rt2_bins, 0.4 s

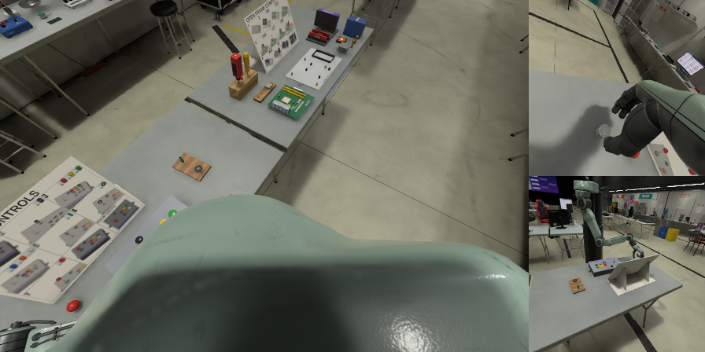R 105 626 877, 0 0 -100, 4 100 0, 52, tips 19 20 148, 31 91 150, 8 91 150, -13 48 80. Base. Camera 91 -19 1616, 44 -14 -89, -30 -95 0

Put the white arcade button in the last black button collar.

0 128 129 113 128 128 128 163 128 132 129 128 124 128 128 123 128 128 128 128 128 128 128
